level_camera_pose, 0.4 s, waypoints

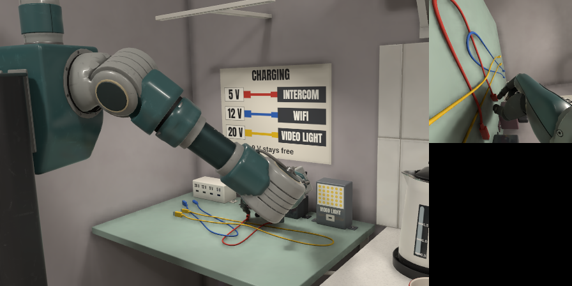R 97 430 1235, -1 74 67, -93 -25 26, 5, tips 15 32 125, 16 61 126, 6 44 75, -9 40 66, -21 39 59. Base. Camera 455, -1 17 99, 100 5 0
R524607559499574567407475526005t500500500i500500500m500500500r500500500l500500500 B500500500

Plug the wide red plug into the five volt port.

R524608559499574567407475526005
